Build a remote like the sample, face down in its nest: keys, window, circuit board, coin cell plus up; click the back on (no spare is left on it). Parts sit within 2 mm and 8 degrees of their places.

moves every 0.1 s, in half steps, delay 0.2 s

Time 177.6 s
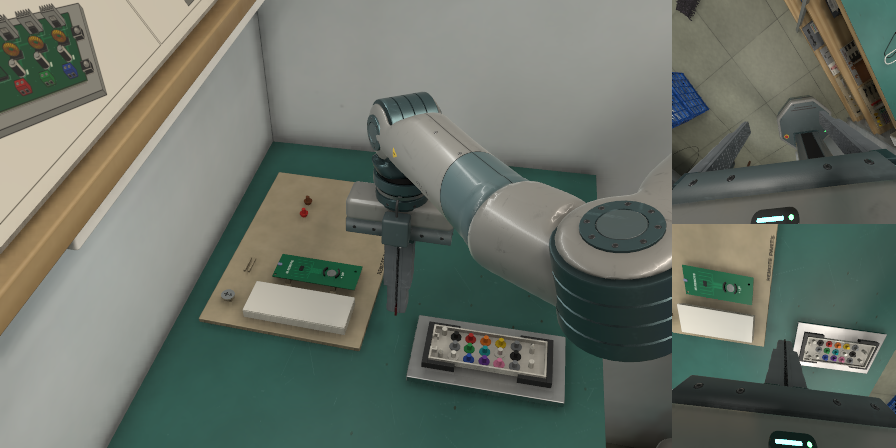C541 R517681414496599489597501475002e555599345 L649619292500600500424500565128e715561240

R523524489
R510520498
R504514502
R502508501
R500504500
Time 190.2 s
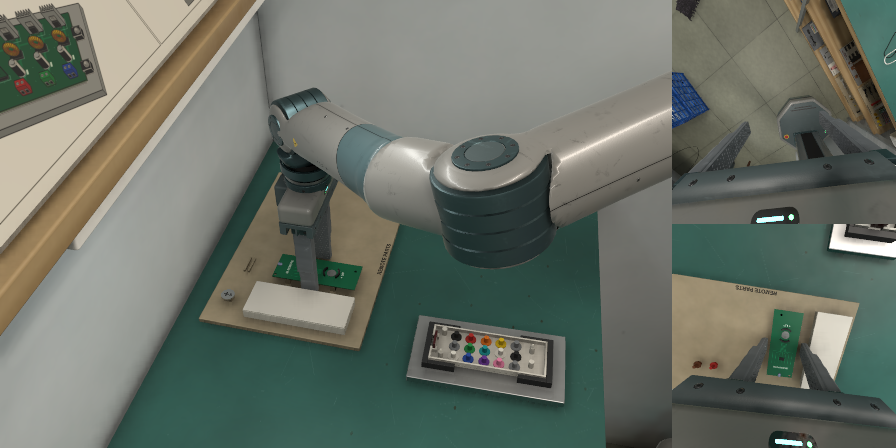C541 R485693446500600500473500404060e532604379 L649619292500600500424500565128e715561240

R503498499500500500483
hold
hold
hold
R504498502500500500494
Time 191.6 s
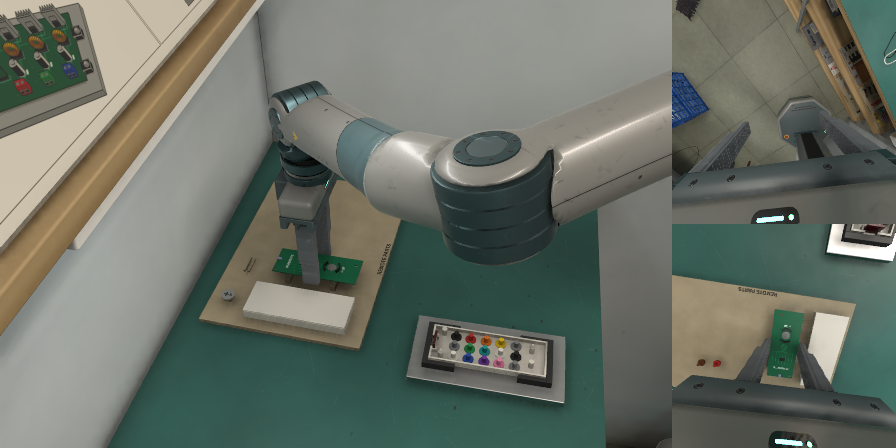C541 R486687445500600500473500404049e533599376 L649619292500600500424500565128e715561240

R603484426
R608494426499498497500
R608498426
R610500427501498498500
R610500425
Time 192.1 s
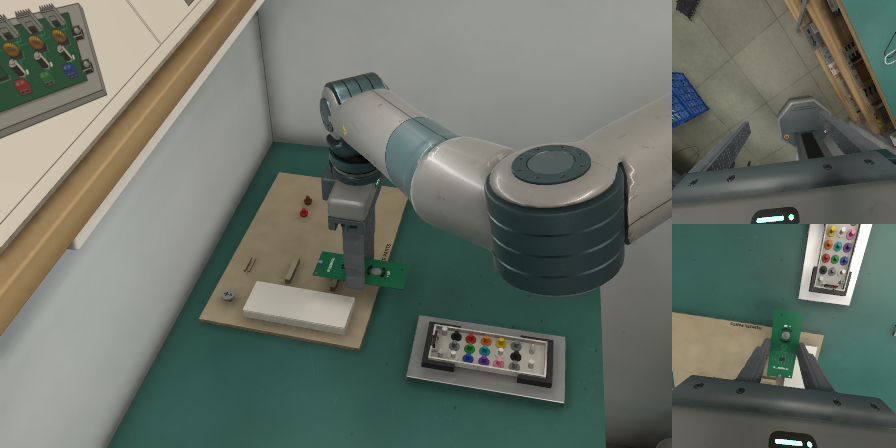C541 R505681431499600500474499403049e545594356 L649619292500600500424500565128e715561240

R610500425
R610500427499498497500
R606500430
R594502437
R578508447
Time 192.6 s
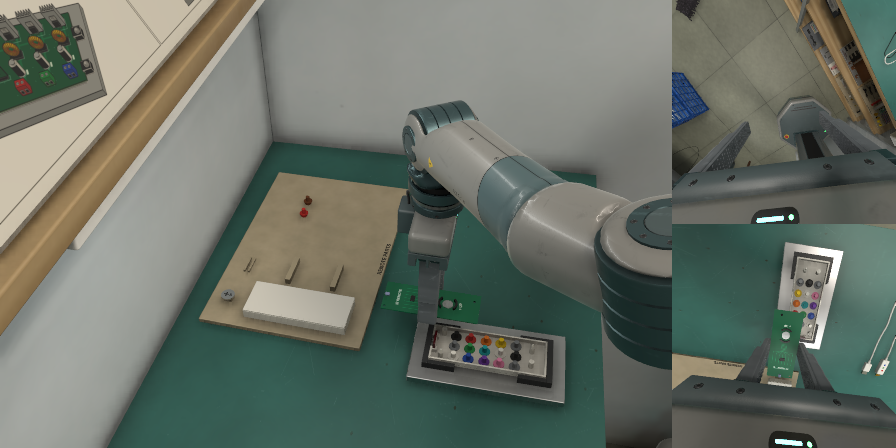C541 R529681415499600500475500403049e563593338 L649619292500600500424500565128e715561240

R553512464
R535518479
R517518493
R505516498
R502510501
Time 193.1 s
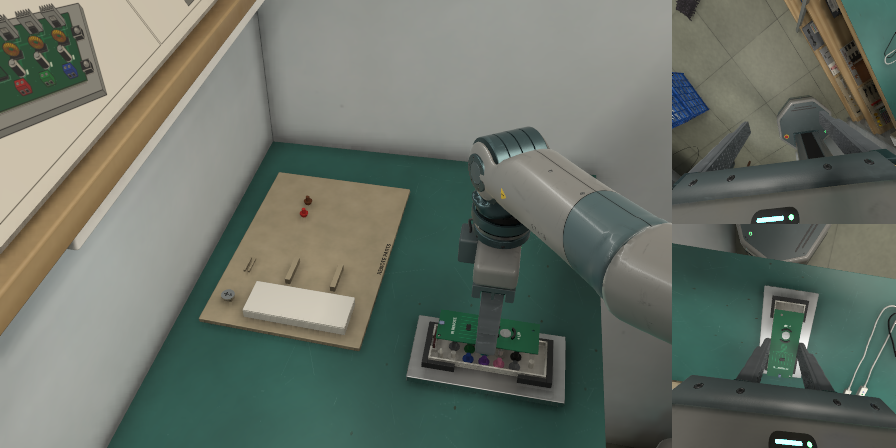C541 R542683405500600500475500403049e574595330 L649619292500600500424500565128e715561240

R502506501
hold
R501500503
hold
hold
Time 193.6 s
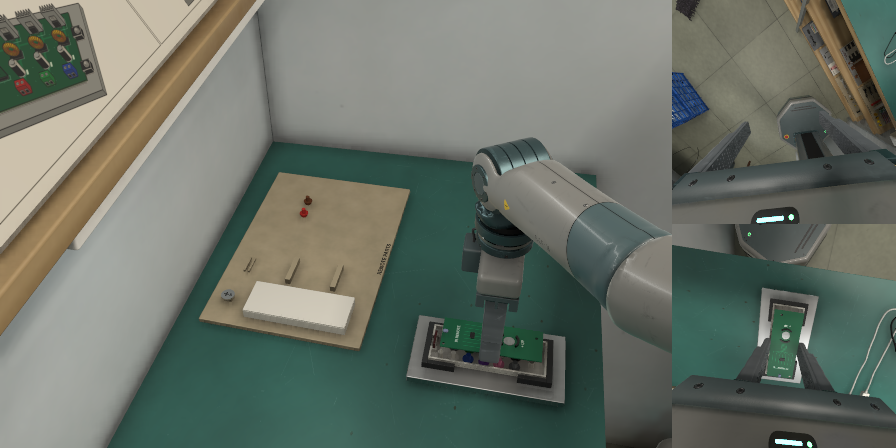C541 R542685405500600500475500403049e574596330 L649619292500600500424500565128e715561240

hold
hold
R499500502
hold
hold
R501500503
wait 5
R499504502500498500500
R498510504
R498514504
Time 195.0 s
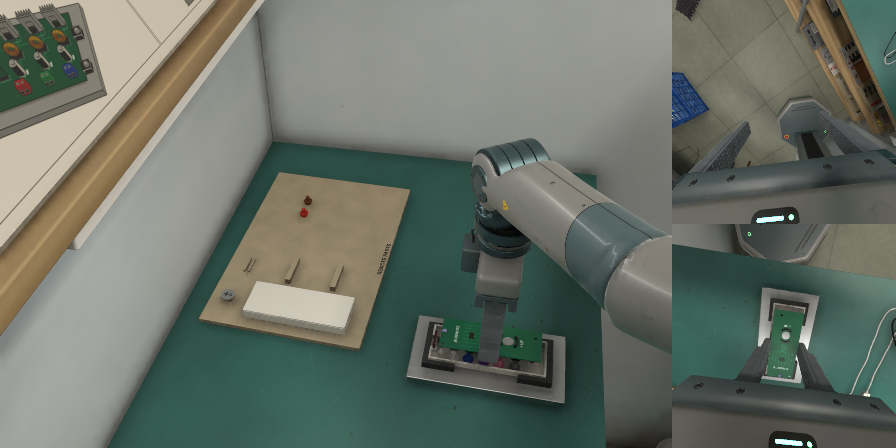C541 R542686405500600500475500403049e573596331 L649619292500600500424500565128e715561240

R499514502
R501510503
R501508503
R501506503
hold
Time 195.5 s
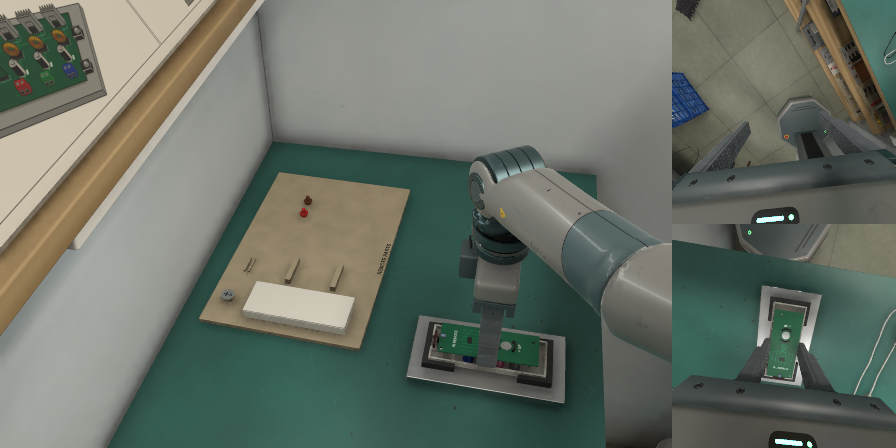C541 R542688405500600500476500403049e573598331 L649619292500600500424500565128e715561240

R502504501
R502504501
hold
hold
R501500503500500500510
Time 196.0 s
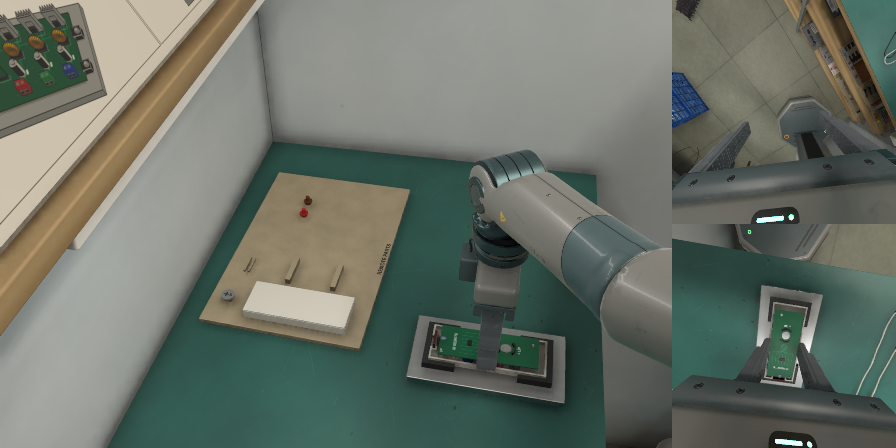C541 R542690406500600500476500403049e574600331 L649619292500600500424500565128e715561240

R499500502500500500508
hold
hold
R502496501
R502484501
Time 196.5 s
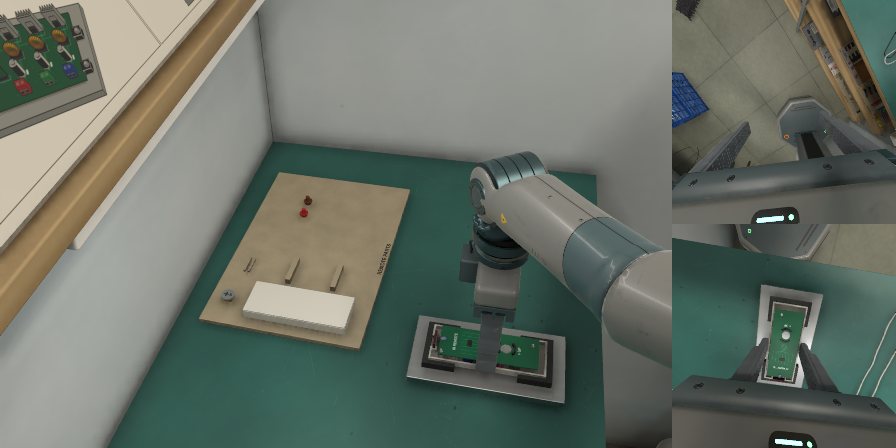C541 R542690406500600500476500403057e574600331 L649619292500600500424500565128e715561240

R496468503
R471454513
R442448523
R411462532498498499500
R390478537498496499500
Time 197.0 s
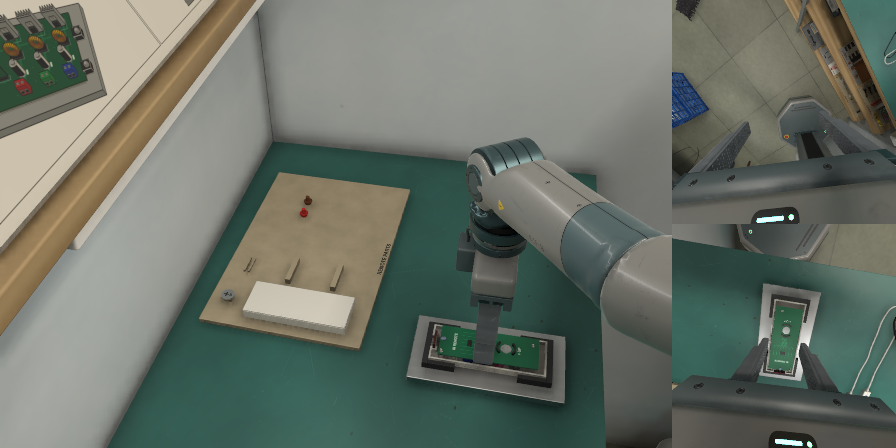C541 R538683407500600500476500403057e571595332 L649619292500600500424500565128e715561240

R379494543500496500500
R374498543499496502477
R374498543
R377498542501498503500
R375498541501496503500
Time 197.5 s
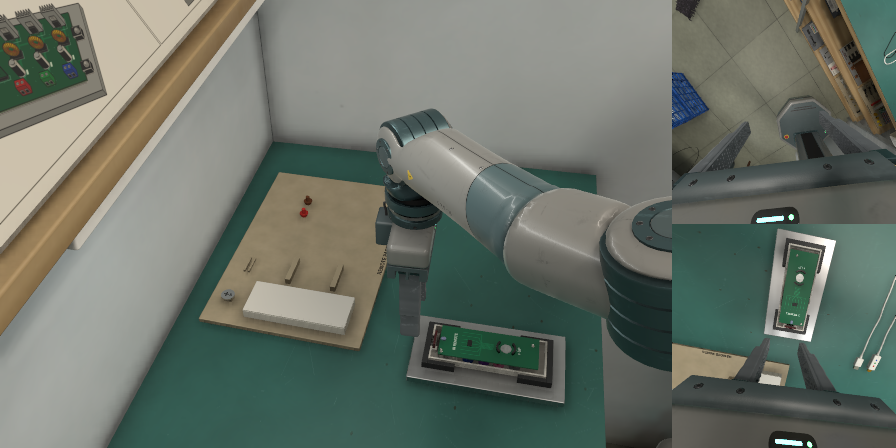C541 R512681415501600499479500402034e554593345 L649619292500600500424500565128e715561240

R375498541
R375500541
R375500541499498502500
R375498541499496502500
R375498541
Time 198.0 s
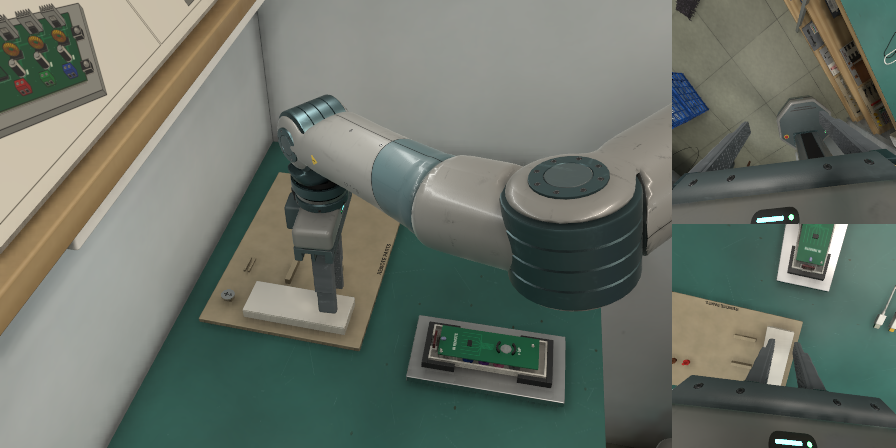C541 R485681424501600500481500402034e540596363 L649619292500600500424500565128e715561240

R377498542500496504500
R379502541
R391506536
R408514528498498504500
R437520518
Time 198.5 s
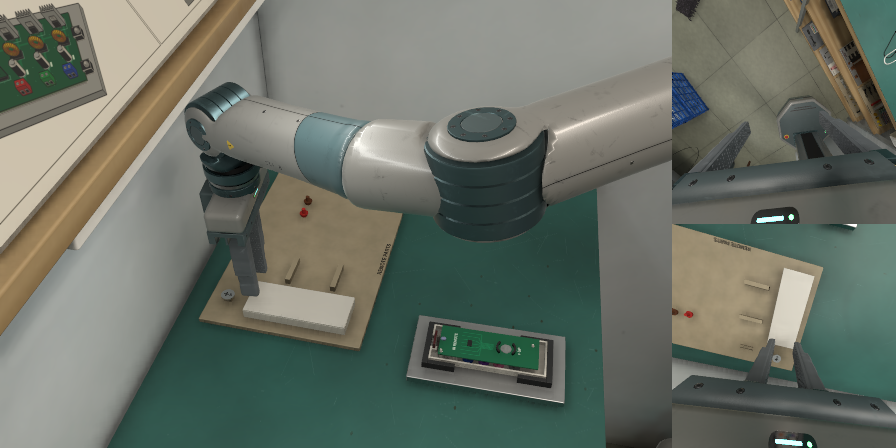C541 R459681433501600500483501401034e529599387 L649619292500600500424500565128e715561240

R462522510498498504500
R483520503
R494514499
R500510500
R502506501
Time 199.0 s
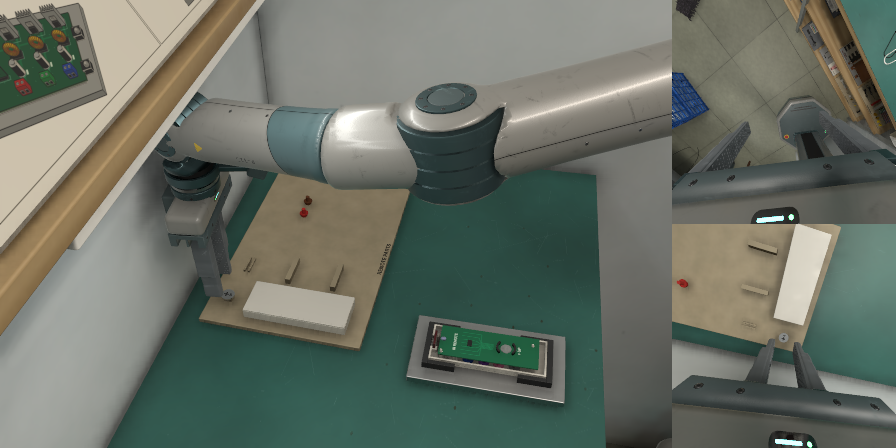C541 R450686436501600500484500401034e526603401 L649619292500600500424500565128e715562240

hold
hold
hold
hold
hold
hold
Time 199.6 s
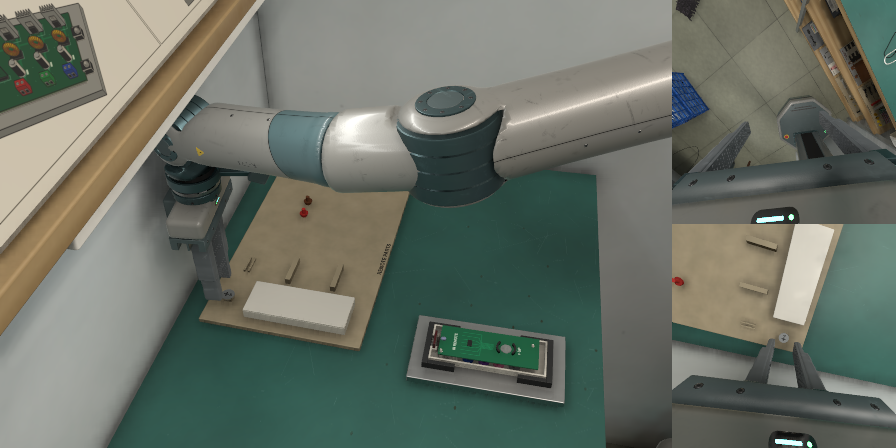C541 R450687436500600500484500401034e526604401 L649619292500600500424500565128e715561240

R503496499
R505494498
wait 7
R504510502500500500491
R505522503
R505528503
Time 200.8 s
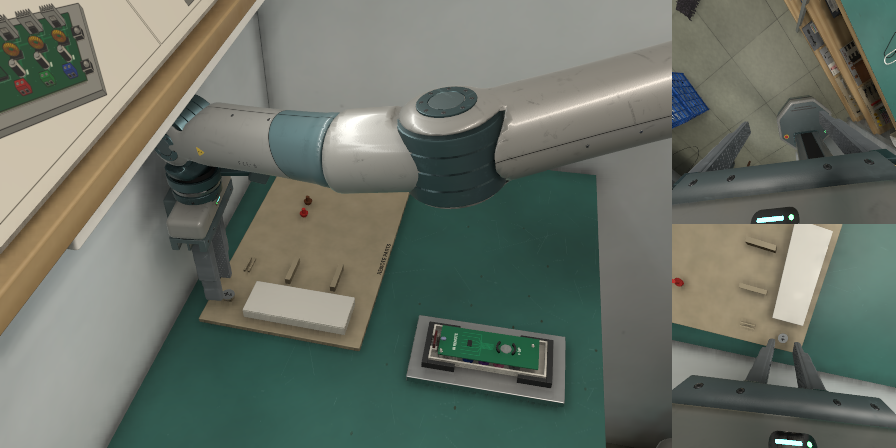C541 R450687435500600500484500401034e526604400 L649619292500600500424500565128e715561240

R505524503
R505516503
R505510503
R504502502
hold
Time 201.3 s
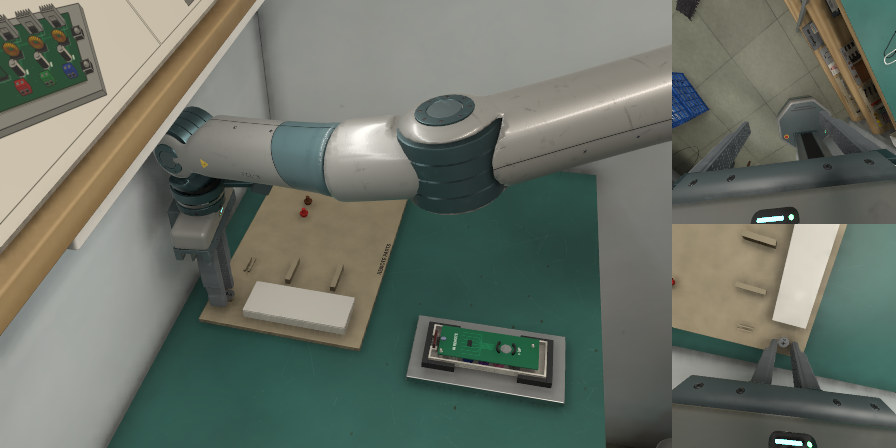C541 R450693436500600500484500401025e526607401 L649619292500600500424500565128e715561240

hold
R502496501500500500490
hold
hold
hold
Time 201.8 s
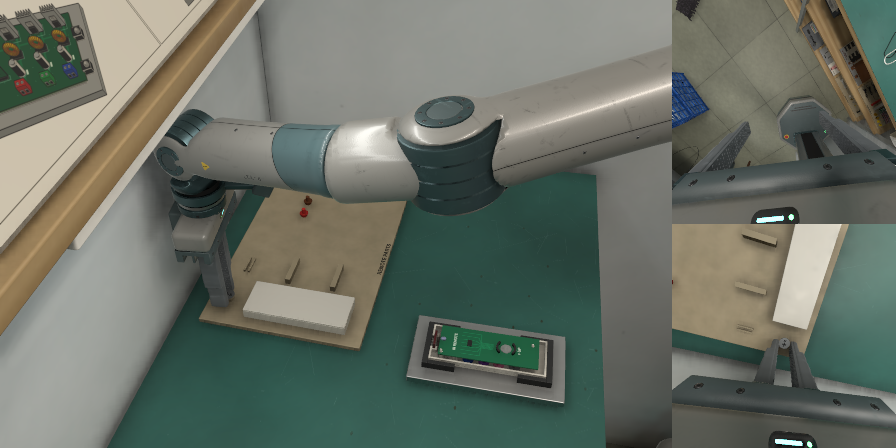C541 R450693436500600500484500401019e526607402 L649619292500600500424500565128e715561240

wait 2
R504480500
R507462499
R526436493501500503500
R550424485502502505500
R581436471503502508500
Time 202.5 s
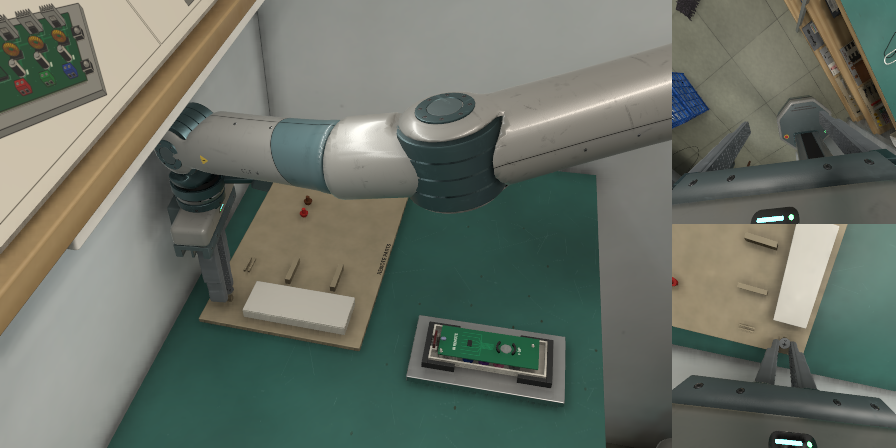C541 R451688436500600500484500401019e526604399 L649619292500600500424500565128e715561240

R607460464504502506500
R625482459504502506500
R632494458502504505500
R634498459502504505500
R636498460502504505500
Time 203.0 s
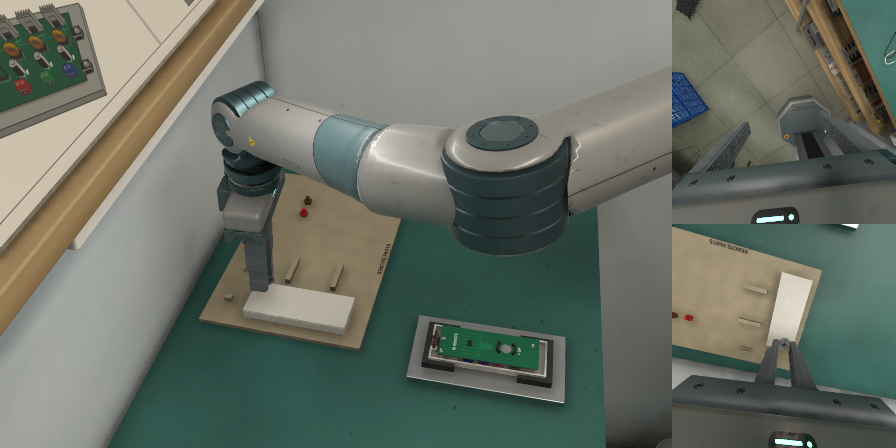C541 R469680429493600501483500402019e533596375 L649619292500600500424500565128e715561240

R635498457504504506500
R635498457504504506500
R635500457502504505500
R634500459502504505500
R634500459501504507500
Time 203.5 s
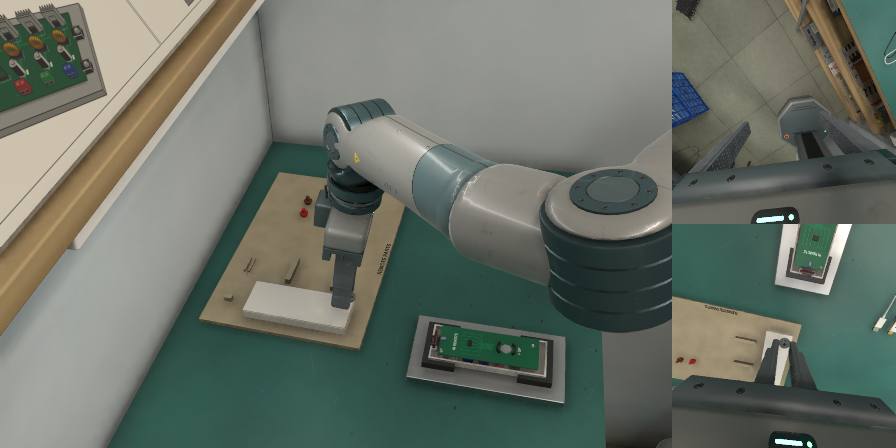C541 R500680419486599503479500402019e552593347 L649619292500600500424500565128e715561240

R632500458501502507500
R632498458501502507500
R632500458502504505500
R623504463502504505500
R610508467
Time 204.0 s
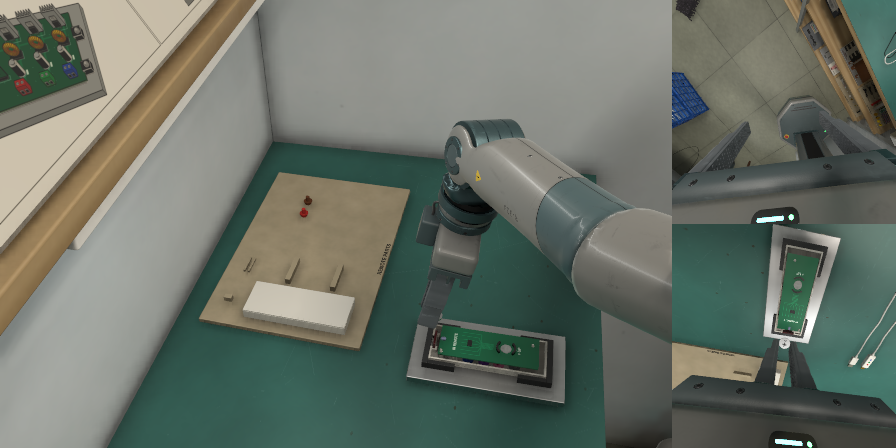C541 R525679411481598504478500403019e568593334 L649619292500600500424500565128e715561240

R583514476501502503500e568500467
R554518484e537486485
R528520494e508476497
R512518499e495476502
R504514502e488478505
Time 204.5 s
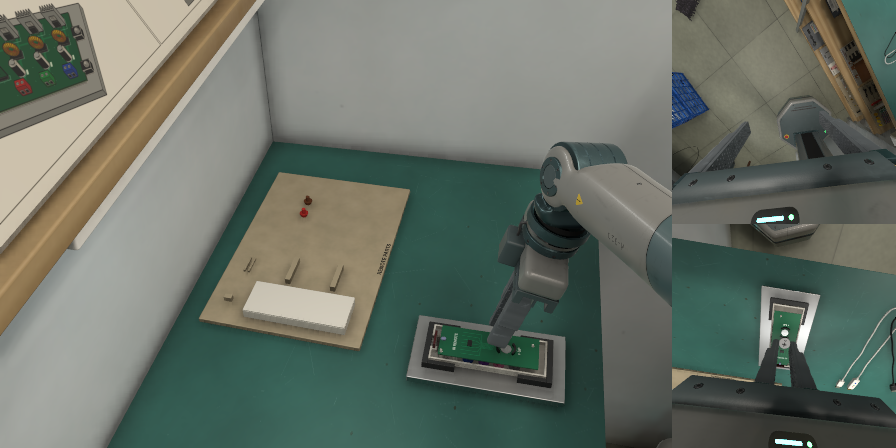C541 R545682404478597506475500403019e585594324 L649619292500600500424500565128e715562240

R501508503e488480507
R501504503
hold
hold
hold
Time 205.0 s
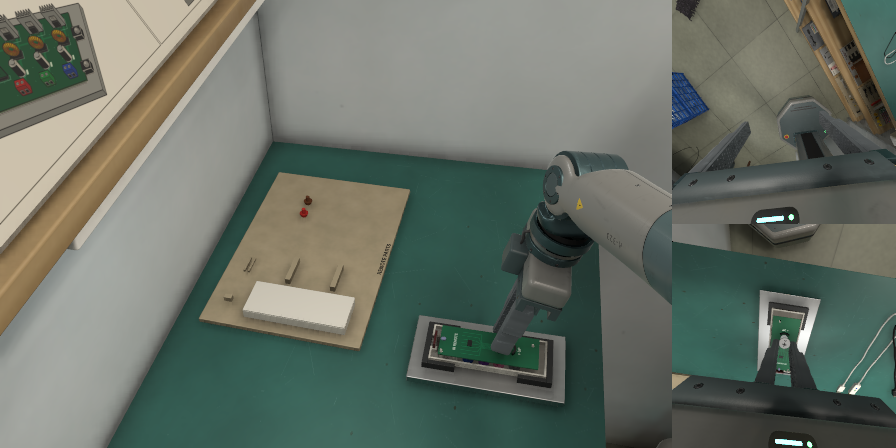C541 R545684404478597506475500403019e583590325 L649619292500600500424500565128e715562240

hold
hold
R498502504
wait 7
R500504504498498499500
R502508505
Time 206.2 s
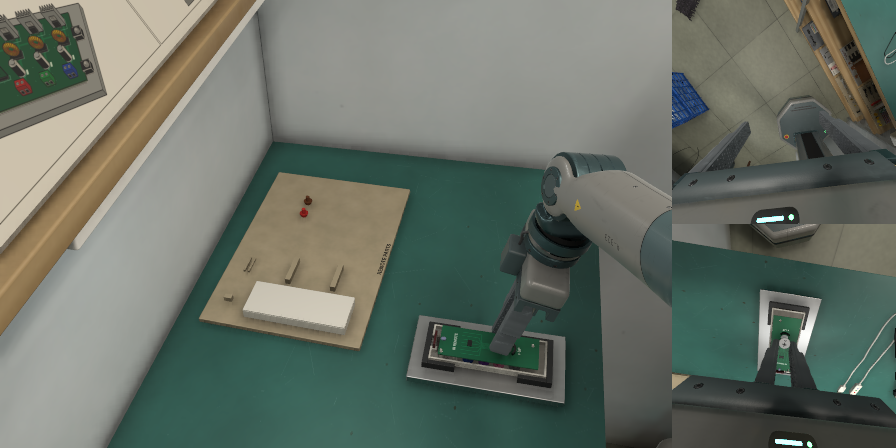C541 R545685405478597506475500403019e583590325 L649619292500600500424500565128e715562240

R502512505
R501512503
R502510501
R502506501
hold
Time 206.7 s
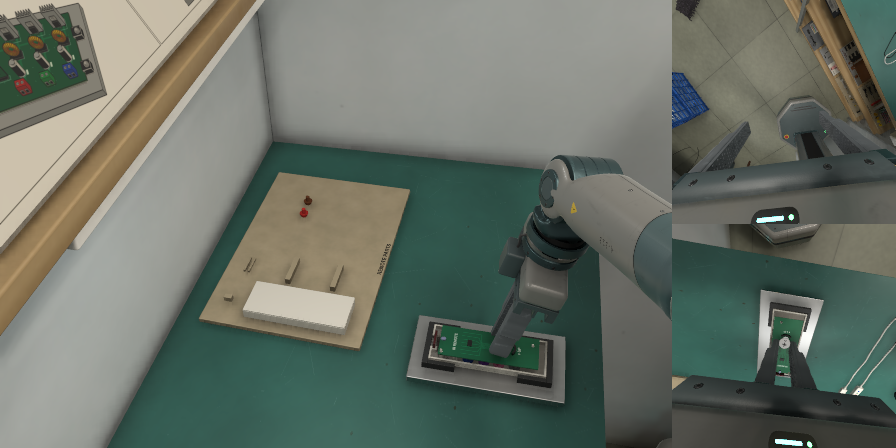C541 R545687405478598505476500403019e582593326 L649619292500600500424500565128e715562240

R504500502
R504500502
R504500500498500495500
R502502501496500485500
R501504503494500475500
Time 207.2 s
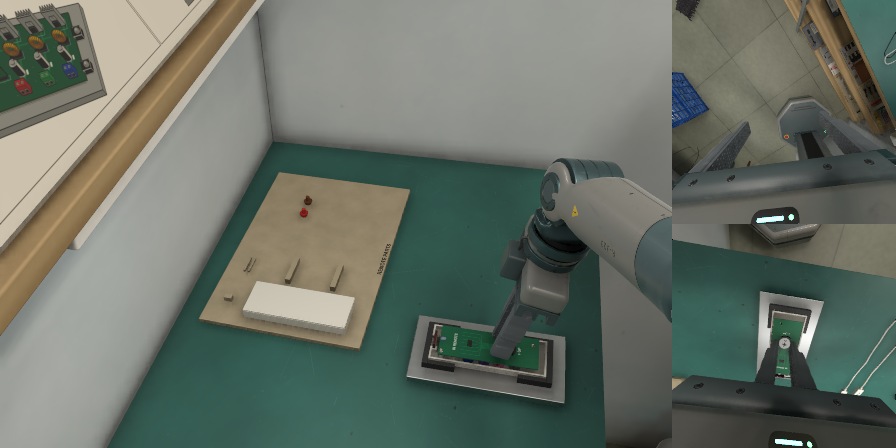C541 R546688405478598505476500403019e582593325 L649619292500600500424500565128e715562240

R501506503493500470500
R501504503493500470500
R501502503495500479500
hold
R501500503499500497500
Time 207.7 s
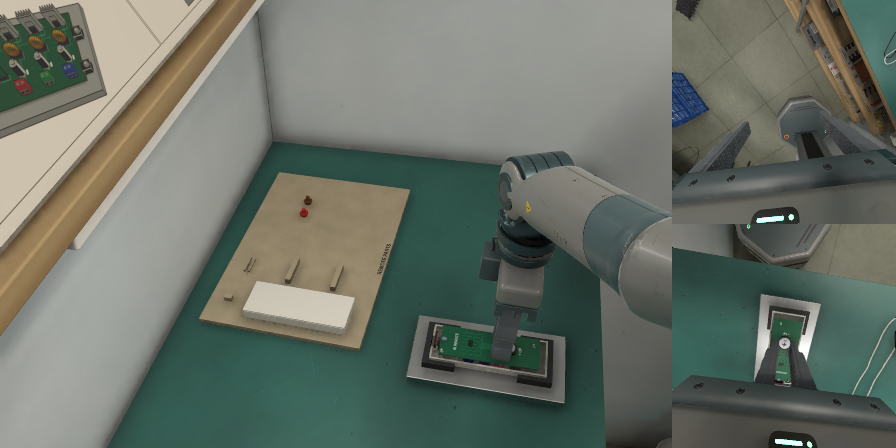C541 R546689405497600501476500403019e573588330 L649619292500600500424500565128e715562240

hold
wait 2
R501500503500500500510
R501500503500500500506
hold
hold
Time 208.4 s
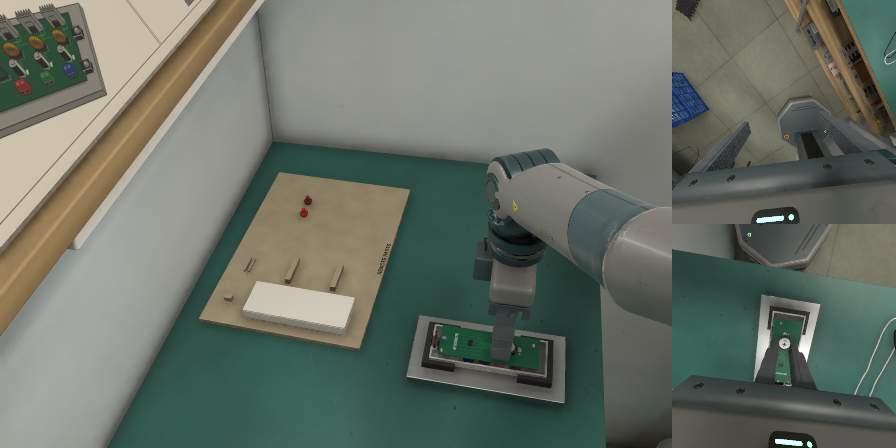C541 R546689405500600500476500403029e571587332 L649619292500600500424500565128e715562240

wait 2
R501482503
R494466504
R466450515
R432448525
R399460537e438462550
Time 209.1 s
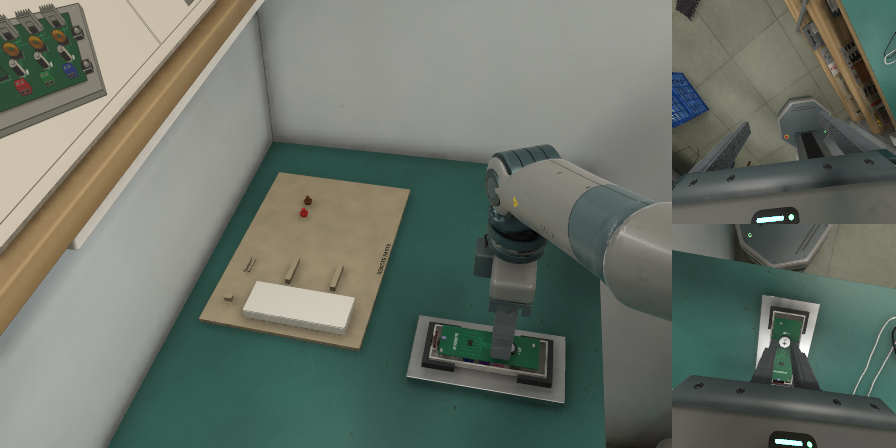C541 R545685405500600500476500403025e570583333 L649619292500600500424500565128e715562240

R378480545500502500540
R368492551500502500540
R366500550500502500540
R366498550501502503516
R367498548501502503500
